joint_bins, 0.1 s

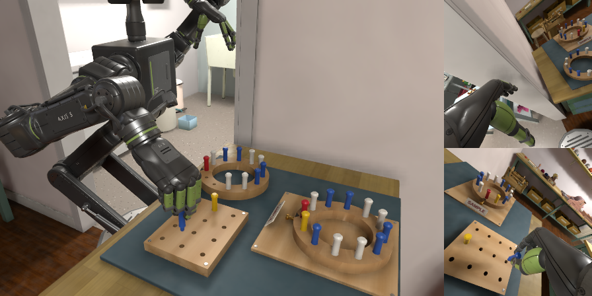R joints -20 79 43 92 73 -77 11, 411 -596 103, -1 1 -100, 96 -29 -1, 0, tips 15 37 125, 16 59 125, 6 44 69, -10 40 61, -21 40 56. L joints 140 19 -79 113 108 -98 97, 295 -5 309, 0 0 -100, -100 0 0, 96, tips 15 12 123, 21 -106 124, 4 -106 125, -13 -107 122, -28 -104 102. Torso joints 279. Camera 599 -1012 441, -24 87 -43, 96 26 0

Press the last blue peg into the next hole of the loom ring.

129 132 128 142 124 121 149 0 128 128 128 128 128 128 128 128 128 128 128 128 128 128 128 128 128 128 128 128 128 128 255 128 128 128 128 128 128 128 128 128 128 128 128 128 128 128 128
